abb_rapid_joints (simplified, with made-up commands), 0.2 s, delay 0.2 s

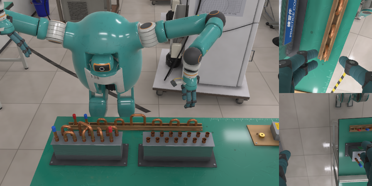R joints 145 100 -86 110 126 -115 -43, 337 -342 1202, 0 0 -100, 0 100 0, 126, tips 0 -75 146, 12 74 147, -12 74 147. L joints 106 109 -88 120 105 -83 46, 374 407 975, -1 0 -100, -97 -23 1, 39, tips 0 34 146, 12 -22 147, -12 -22 147. Torso joints 441. Base. Camera 1312 234 1748, -79 -3 -61, -3 100 -1
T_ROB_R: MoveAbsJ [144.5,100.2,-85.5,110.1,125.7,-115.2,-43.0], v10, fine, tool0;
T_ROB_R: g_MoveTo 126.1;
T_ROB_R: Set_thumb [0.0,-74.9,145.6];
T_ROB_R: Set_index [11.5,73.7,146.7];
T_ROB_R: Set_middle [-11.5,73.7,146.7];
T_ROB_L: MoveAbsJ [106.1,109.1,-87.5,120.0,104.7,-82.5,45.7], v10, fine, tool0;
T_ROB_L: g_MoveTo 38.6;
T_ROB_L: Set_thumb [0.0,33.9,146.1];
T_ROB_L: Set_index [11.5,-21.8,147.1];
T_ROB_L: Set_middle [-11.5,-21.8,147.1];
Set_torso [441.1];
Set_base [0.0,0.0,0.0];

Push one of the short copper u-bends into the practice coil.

T_ROB_R: MoveAbsJ [144.4,100.2,-85.4,110.1,125.7,-115.2,-43.0], v10, fine, tool0;
T_ROB_L: MoveAbsJ [97.4,112.2,-92.8,120.0,99.3,-70.8,26.7], v200, fine, tool0;
T_ROB_L: g_MoveTo 14.3;
T_ROB_L: Set_thumb [0.0,14.8,141.0];
T_ROB_L: Set_index [11.5,-9.0,143.1];
T_ROB_L: Set_middle [-11.5,-9.0,143.1];
Set_base [-0.1,0.0,0.0];
